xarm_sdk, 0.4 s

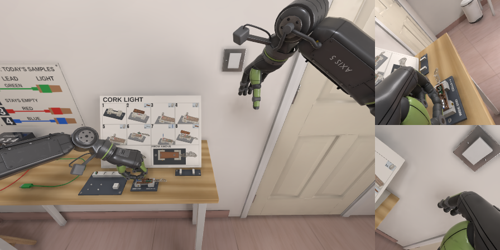R 550 -204 1109, 0 0 -100, 100 0 0, 96, tips 15 -12 123, 21 106 124, 4 106 125, -13 107 122, -28 104 102. L 470 173 831, 1 -14 -99, -10 99 -14, 0, tips 18 -39 106, 19 -51 108, 6 -45 64, -10 -41 58, -22 -41 53. Base. Camera 112 -1 1275, 86 -2 -52, -2 -100 0
right.set_servo_cartesian([549.5, -203.5, 1108.6, -179.8, 0.0, 90.0])
right.set_gripper_position(850)
right.move_thumb(15.0, -12.0, 123.1)
right.move_index(21.1, 105.6, 124.2)
right.move_middle(4.0, 106.3, 125.3)
right.move_ring(-12.5, 106.7, 121.6)
right.move_little(-28.1, 104.4, 102.2)
left.set_servo_cartesian([470.0, 172.6, 831.1, -171.8, -0.3, -174.4])
left.set_gripper_position(0)
left.move_thumb(17.8, -39.4, 106.1)
left.move_index(19.4, -51.0, 107.9)
left.move_middle(6.4, -44.9, 64.4)
left.move_ring(-9.8, -41.4, 57.9)
left.move_little(-21.6, -41.0, 52.7)
base.move(0.0, 0.0, 0.0)

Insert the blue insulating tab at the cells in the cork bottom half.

right.set_servo_cartesian([549.5, -203.3, 1108.6, -179.8, 0.0, 90.0])
right.move_thumb(14.9, -12.0, 123.1)
left.set_servo_cartesian([469.9, 170.4, 829.9, -171.8, -0.3, -174.4])
left.move_thumb(18.4, -43.3, 104.3)
left.move_index(20.4, -47.3, 105.5)
left.move_middle(6.4, -44.9, 64.3)
left.move_ring(-10.0, -40.9, 58.1)
left.move_little(-20.9, -40.2, 53.4)
